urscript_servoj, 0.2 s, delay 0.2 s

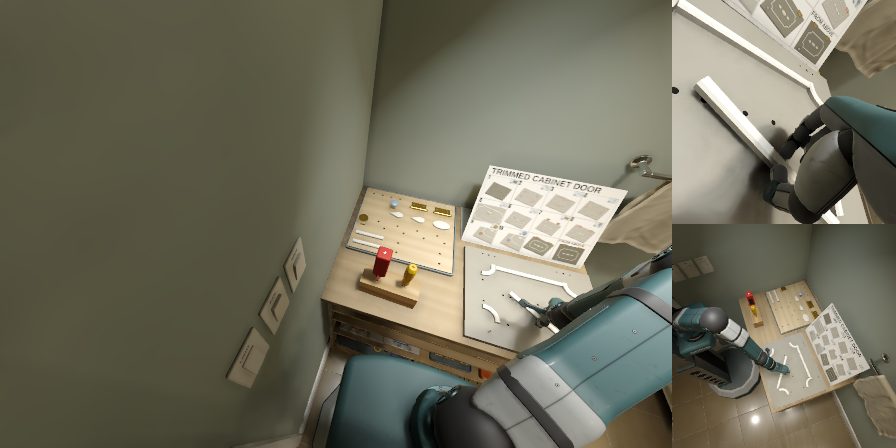R joints 44 49 116 -22 -10, 445 -355 27, -6 -9 -99, 81 -58 0, 3, tips 17 33 107, 18 57 108, 7 45 63. Torso joints 691. Base. Camera 13 194 837, 60 18 -78, 28 -96 0
servoj([0.7608, 0.8581, 2.0186, -0.3895, -0.1765])
rq_move(246)
set_thumb([0.017, 0.033, 0.107])
set_index([0.018, 0.057, 0.108])
set_middle([0.007, 0.045, 0.063])
set_torso([0.691])
set_base([0.000, 0.000, 0.0000])

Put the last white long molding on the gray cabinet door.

servoj([0.7495, 0.8411, 2.0958, -0.4879, -0.4483])
rq_move(253)
set_thumb([0.017, 0.037, 0.105])
set_index([0.020, 0.051, 0.105])
set_base([0.000, 0.000, -0.0003])
